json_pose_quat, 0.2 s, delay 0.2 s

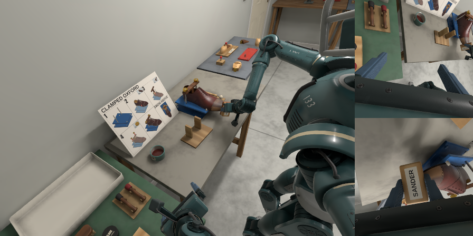R 454 -208 932, 60 -43 -67, 73 64 24, 43. L 332 413 1077, 56 -48 -68, -29 -88 38, 110. Base. Camera 151 592 1634, 48 -57 -66, -81 -58 -9
{"right": {"position": [0.454, -0.208, 0.932], "rotation": [0.400, 0.418, 0.814, -0.056], "gripper": 0.043}, "left": {"position": [0.332, 0.413, 1.077], "rotation": [0.235, 0.913, -0.075, 0.323], "gripper": 0.110}, "base": [0.000, 0.000, 0.000]}

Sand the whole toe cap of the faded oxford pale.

{"right": {"position": [0.474, -0.196, 0.937], "rotation": [0.401, 0.421, 0.812, -0.061], "gripper": 0.033}, "left": {"position": [0.332, 0.412, 1.077]}}
